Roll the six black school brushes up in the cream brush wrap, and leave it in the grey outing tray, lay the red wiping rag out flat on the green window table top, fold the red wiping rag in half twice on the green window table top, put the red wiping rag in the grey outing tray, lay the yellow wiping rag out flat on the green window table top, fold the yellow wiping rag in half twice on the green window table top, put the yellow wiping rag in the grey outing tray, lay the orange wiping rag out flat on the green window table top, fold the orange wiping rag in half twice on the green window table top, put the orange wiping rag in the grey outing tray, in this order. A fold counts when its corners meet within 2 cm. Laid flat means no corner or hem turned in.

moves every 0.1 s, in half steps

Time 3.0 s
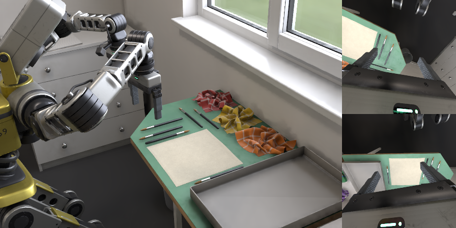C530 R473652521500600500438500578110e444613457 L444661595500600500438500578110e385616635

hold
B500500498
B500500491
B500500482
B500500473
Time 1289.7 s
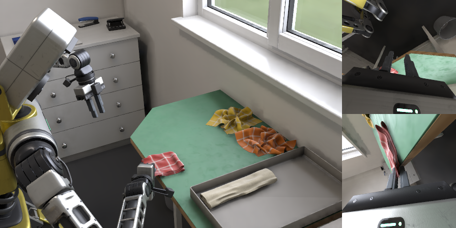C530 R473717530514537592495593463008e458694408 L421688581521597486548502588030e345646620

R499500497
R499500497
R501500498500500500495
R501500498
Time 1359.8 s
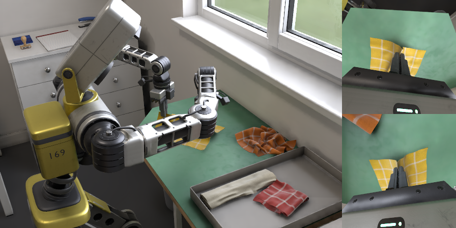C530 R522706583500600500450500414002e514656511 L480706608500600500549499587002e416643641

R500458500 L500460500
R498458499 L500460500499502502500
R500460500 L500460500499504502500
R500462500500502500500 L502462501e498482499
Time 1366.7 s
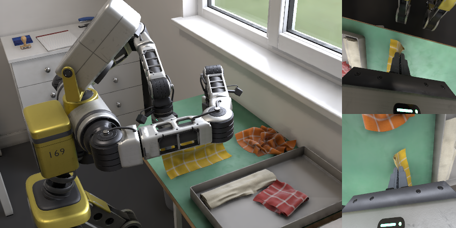C530 R529697556507599486544485412002e523646491 L486697534507599486456515588002e459622606

R487526527487500494500 L486526529487500494500
R487526527487500494500 L487526527487500494500
R487526527487500494500 L487524525487500494500
R487526527487500494500 L487526525487500494500
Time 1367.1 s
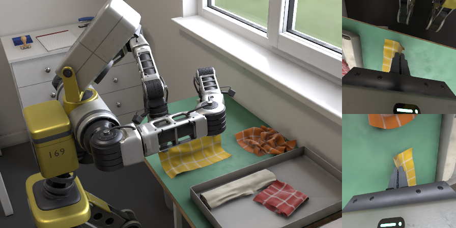C530 R526703562511597477543474414002e519648502 L483703539512597477457526587002e454627617

R488526523488500492500 L487526525487500494500
R488526523488498492500 L489528526489500496500
R488528523489500494500 L488528523489500496500
R488528523491500497500 L488528521491500495500
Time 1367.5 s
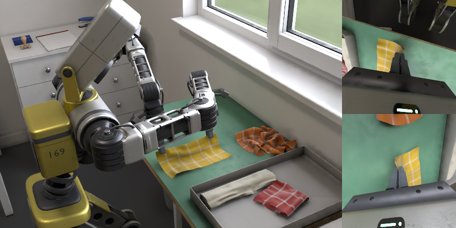C530 R524709567516594469542465416002e513650512 L480709545515594469458535584002e447633625

R490528522493500496500 L488526521491500495500
R491524520493500496500 L490524522493500496500e470518526
R492522518493500496500 L491522520492500497500e471514522
R490518516 L493518514494500498500
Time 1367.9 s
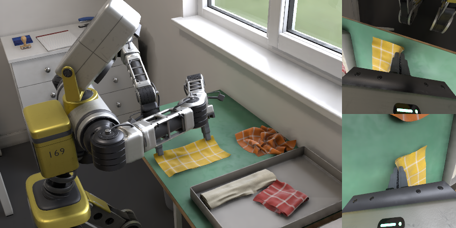C530 R522714571519591463541459418002e507654520 L478714549519591463459541582002e440638631

R494512513 L494512511
R497506509498500499500 L495506509
hold
L499502502
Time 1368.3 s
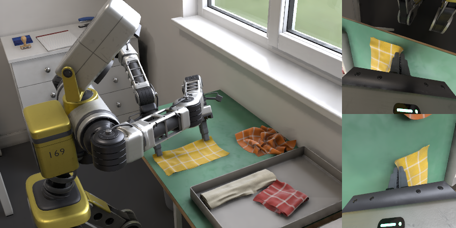C530 R520716573519590462540457419002e504655523 L477716551519591462460542581002e438639632

hold
R500500500
hold
R500500500500500500516 L500498500500500500516
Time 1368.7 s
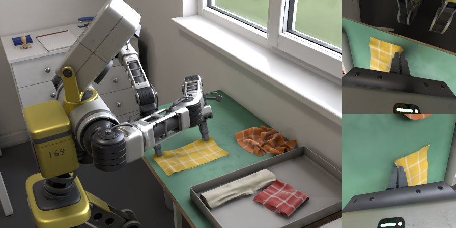C530 R521716573519591462540458419002e504655523 L477716551519591462459542581005e438639632

R501498496 L501496496
R505496491500500500529 L505494491500500500515
R506494487 L506494487
R506492487500500500507 L506494487500500500507
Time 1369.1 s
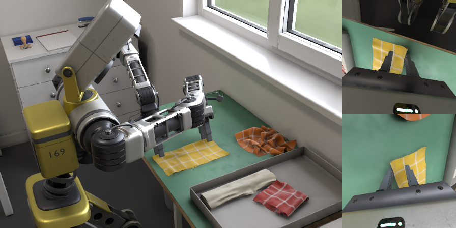C530 R521715571519591462540458419040e505654521 L478715549519591462460542581040e440639631

R506494489 L506494489
R505496491 L505496491
hold
R500498500 L500500500
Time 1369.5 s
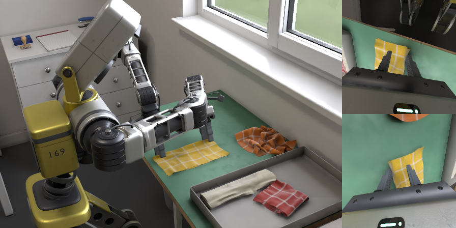C530 R522714570519591462540458419040e507654519 L479714548519591462459542581040e441638630

R496496505502500501500 L498496506502500501500
R495494509503500503500 L494494511504500501500
R494492513505500504500 L494492513504500501500
R494492513 L494494513504500501500
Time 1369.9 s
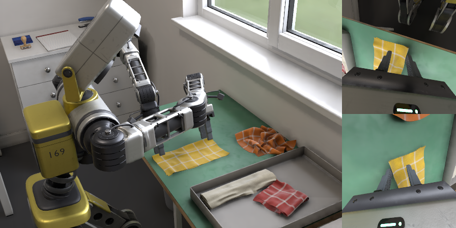C530 R521713572518592465541460418040e507653520 L478713550518592464459540582040e440637631

R494492513504500501500 L494492513504500501500
R494494513506500502500 L494492513505500504500
R493494514506500502500 L494492513
R494492513504500501500 L494494513504500501500
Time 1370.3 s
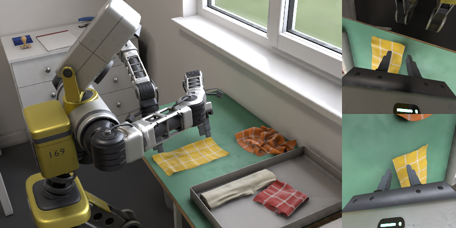C530 R520711574516593468542464417040e506652521 L476711552516593467458537583040e438635631

R494492513504500501500 L494494513506500502500
R496492511506500502500 L494492511506500502503
R497486509509504503500 L497486509508504503500
R496480507511508504504 L496480507511508504500
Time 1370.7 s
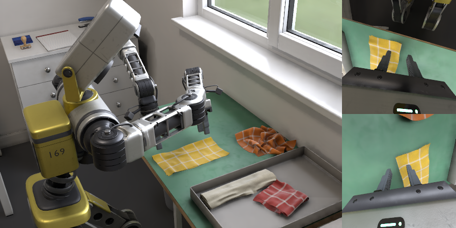C530 R519709577514595472541469414040e506651521 L475709555514595472459532586043e437633632

R499476504515508505500 L499476504515508505500
R499478502515508505500 L500478500517508506500
R500486500509506503500 L500486500511506504500e518476479
R500496500504502501500
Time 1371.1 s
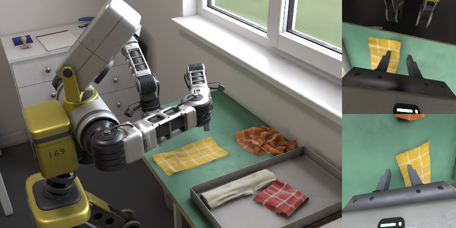C530 R519705577510597480537477410044e510649516 L475705555510597480463522590043e440627628

R500500500
hold
hold
hold
R505500485502514501500 L504500506503514497503
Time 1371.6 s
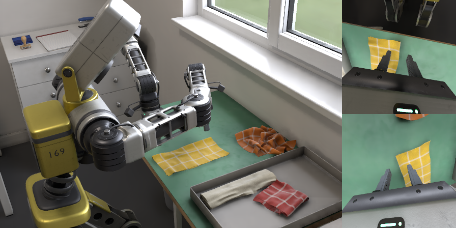C530 R519705577510597480537478410044e510649516 L475705555510597480464522591043e440627628

R510498472506528502500 L509498510506528496500
R512498466508532501500 L511498510508532494500
R509500467508532501500 L511498510508532494500
R507500467506534500500 L511498512506534494500
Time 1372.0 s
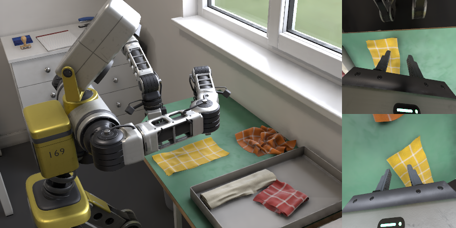C530 R521705570505599484514483402044e516650508 L477705558510598483488518598046e441627628

R507498467506534502503 L513500511506534494500
R505498468506532502500 L513500511508534494500
R504500470508532501500 L514500509508534494500e504492495
R502500469508534501500 L514500509506532494500
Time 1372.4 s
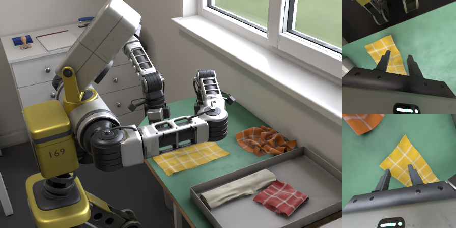C530 R522704563501599488490489401047e521651498 L480705560510598486513513598046e441627627

R501500471506534502500 L514498507506532494503
R499500472506532502500 L514498507508534494500
R498500474506532500500 L516500508508534494500
R496500473506532502500 L516502508506532496500
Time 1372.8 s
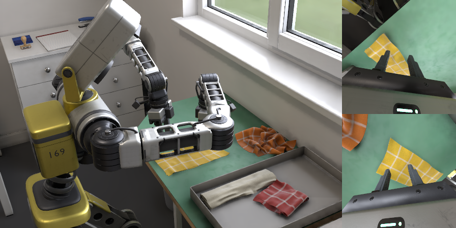C530 R522704557499600493466493406047e524652490 L483704561511599488537507592049e442627627

R494502473506532502503 L516502508505532498500
R491502471506534502500 L521502507504530499500
R489502469506534502500 L521502505504530499500
R487504470506532502500 L522504503503532499500
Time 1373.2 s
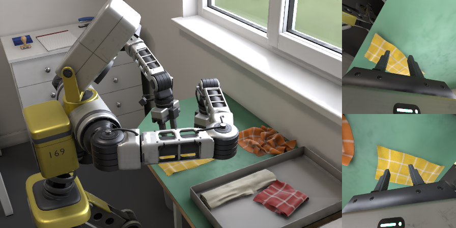C530 R520705551496600498444497417050e526653481 L487705563509599489558504582049e444629626

R485506470506532502500 L524506504503532499503
R482508471506532502500 L525506502504530499500e517502489
R482508473506532502500 L523506501504530499500e517500487
R483506475505534504500 L521506501504532499500
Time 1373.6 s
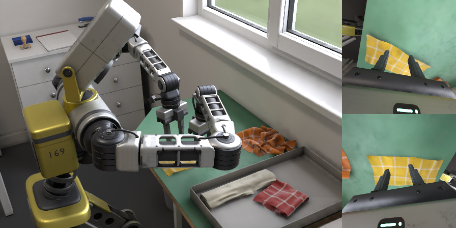C530 R516706545495600504426499433050e527655472 L492706563507599490575502566052e447630624

R484508478505534504500 L521508501504532499500
R485508482506532502500 L520508498504530499500
R486508487506530502500 L516508497503528499500
R487508494504520501500 L514510496503518499500
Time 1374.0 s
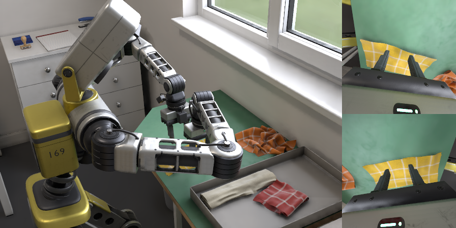C530 R513708541495599509413500452050e526657465 L496708563505599491587500548052e450633622

R489510496 L514510496
R490512499 L512512496
R491514501 L511514493
R490514503 L509514492
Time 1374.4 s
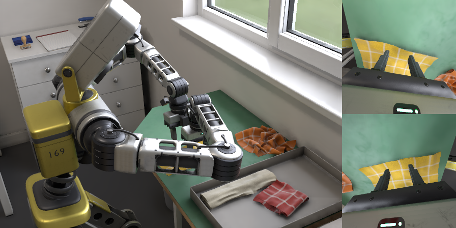C530 R511711541495599510412500453050e526659465 L499711562505600491588500548052e453634620

R490514505 L509514492
L506508496
R499504502
L500500500
hold
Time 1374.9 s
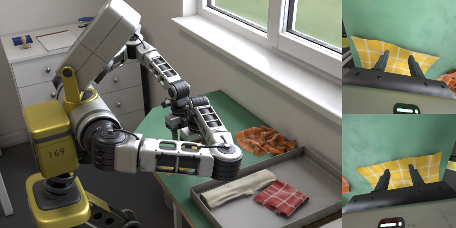C530 R510712542495599510412500452050e526660466 L500712561505600491588499548052e454635619

L500502500
R500506500 L500508500
R500514500 L501514498
R500518500 L501516498
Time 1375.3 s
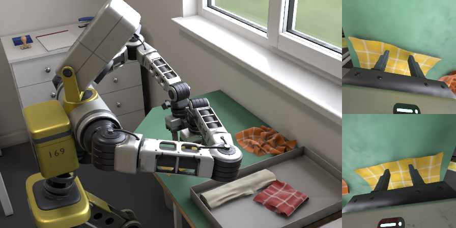C530 R510714542495599509412500452050e526660466 L500714561505600491588500548052e455636619

R499516502 L501516498
R499512502 L500514500
R500512500 L500512500
R500512500 L500512500
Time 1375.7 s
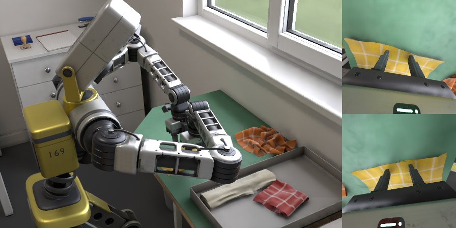C530 R510717542495599510412500452050e526662466 L500717561505599491588499548052e455638619

R500510500 L500510500
L500506500
Le501496498
R500504500500500500495 L500502500500502500493
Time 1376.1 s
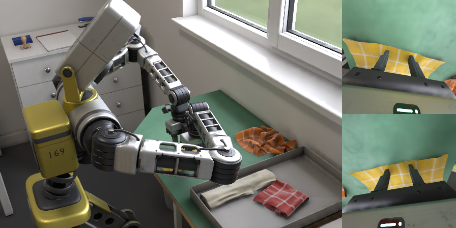C530 R510718542495599510412500452050e526662466 L500718561505599491588500548051e455638619

hold
hold
hold
R500502500500500500494 L500504500500500500495
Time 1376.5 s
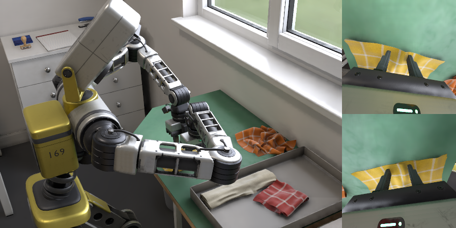C530 R510718542495599510412500453040e526663466 L500718560505599491588500547040e455638619

hold
hold
hold
R500504500500500500494 L500502500500500500494
hold
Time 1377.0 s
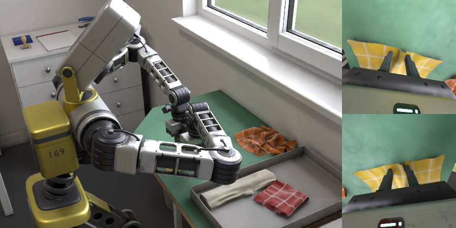C530 R510718542495599510412500453034e526663466 L500718560505599491588500547034e455638619

hold
hold
R501504498500500500495 L500502500500500500494
hold
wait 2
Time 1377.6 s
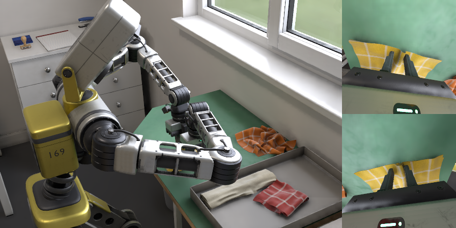C530 R510718542495599510412501453029e526663466 L500718560505599491588500547028e455638619

R500504500498500499493 L502502501500500500495
hold
hold
hold
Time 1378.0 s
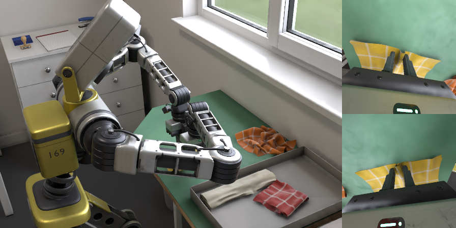C530 R510718542496599509412501453023e526662466 L500718560505599491588500547024e455638619

R498502499499500502495 L500502500500498500494
hold
R500504500
hold
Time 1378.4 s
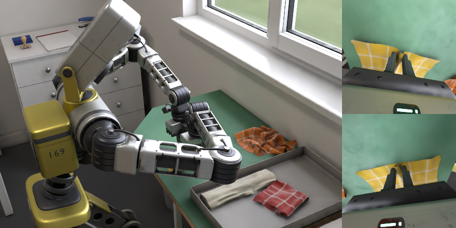C530 R510718542495599509412500453018e526662466 L500718560505600491588500548018e455638619

R500502500500500500494 L500504500500500500494
hold
hold
hold
R501504498500500500494 L499502502500502500494
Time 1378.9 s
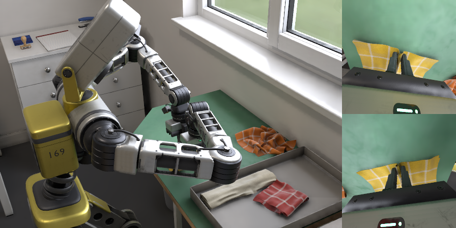C530 R510717542495599509412500453010e526662466 L500718560505599491588499548004e455638619

R501504498500500500494 L499502502500502500494
R501504498500500500495
R501504498500500500495
R501504498500500500495
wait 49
R501502498 L499500502
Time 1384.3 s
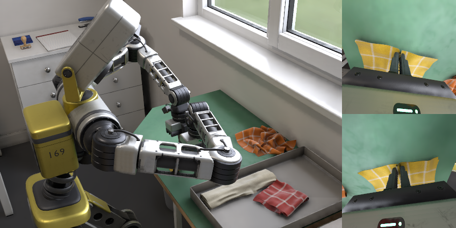C530 R510717542495599510412501453009e526663466 L500718560505599491588499547004e455638619

R501498498 L499496502
R501494498 L499492502
R501490498 L500488500
R501486498 L500486500
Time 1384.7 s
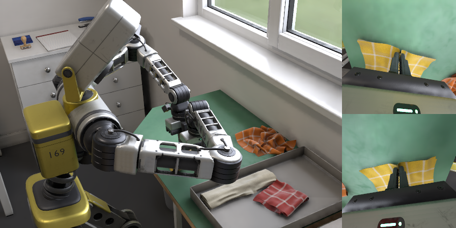C530 R510716542495599510412500453004e526662466 L500716560505599491588500547004e455637619

R501484498 L499484502
R500482500 L499482502
R500482500 L500482500
R500484500500500500490 L500484500
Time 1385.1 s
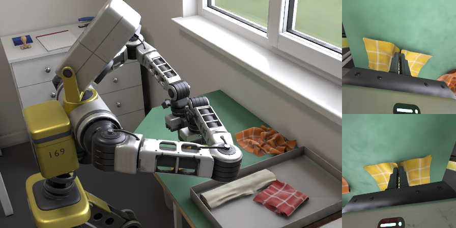C530 R510712542495599510412500453004e526660466 L500712561505599491588499547004e454636619

R500486500 L500486500
R501492498 L499492502
hold
R500500500 L500500500
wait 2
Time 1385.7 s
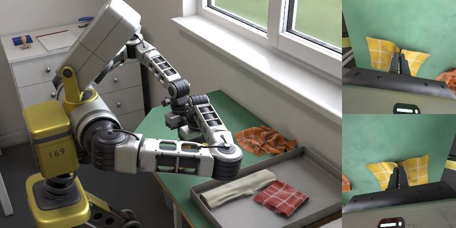C530 R510711542495599510412500453004e526659466 L500711561505599491588500547004e454635619

hold
R500492500 L499492502
R500482500 L499482502498500499500
R501474498 L500472500e493482502
R501468498 L500468500e494478498
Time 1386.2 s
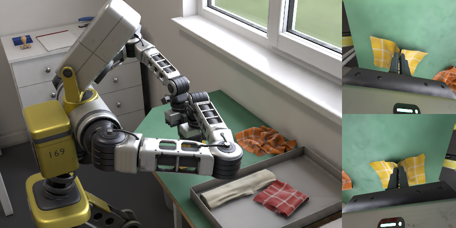C530 R510707542495599510412500453004e526658466 L500707561506599490588500547004e453633620

R501464498502500501500 L500466500500500500500
R500464500 L499464502
R502462501 L500464500
R503464499 L500464500498500499500
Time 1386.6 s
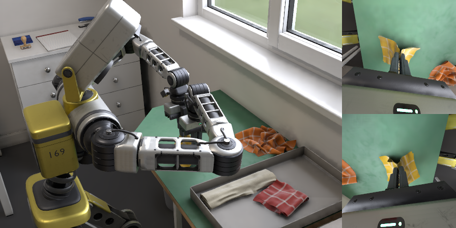C530 R510699542495599511412501453004e527654466 L500700560506599490588500547004e451629620

R500464500 L499464502
R500464500 L499464502
R500468500e502478501 L500466500
R501470498e500478500 L500470500e499490496
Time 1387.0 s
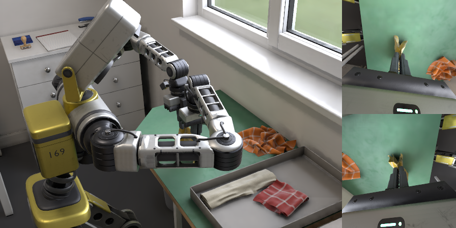C530 R510692542495599511412501453004e527650466 L500692561506599489588500547004e450627620

R501472498 L500474500e495482496
R500476500 L497476501
R500480500 L499480502
R500484500 L500484500
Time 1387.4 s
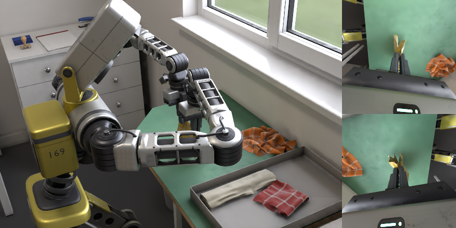C530 R510687542495599511412501453004e527647467 L500687561506599489588500547004e448624620

R501486498 L500486500
R501490498 L500490500
R500494500 L499494502
hold
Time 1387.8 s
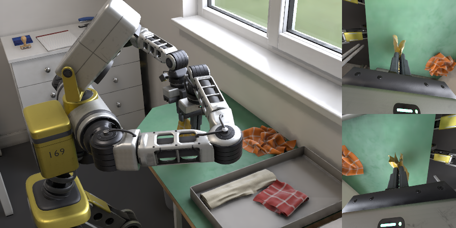C530 R510685542495599511412500453004e527646467 L500685561506599489588500547004e448623620

L500500500
hold
hold
hold
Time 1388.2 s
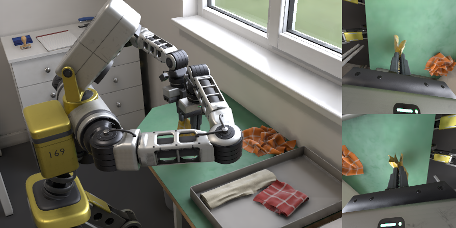C530 R510684542495599511412500453004e527646467 L500685561506599489588500547004e448623620

hold
hold
hold
hold
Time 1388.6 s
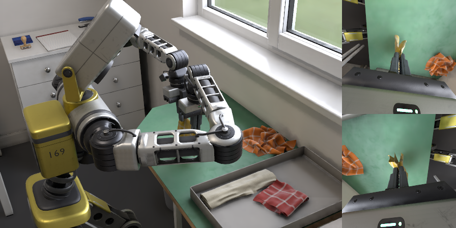C530 R510684542495599511412501453004e527646467 L500685560506599489588500547004e448623620

hold
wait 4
R501500498499498502500
R498500495 L497498497499498502500
R494500492499498504500 L494498494499496504500
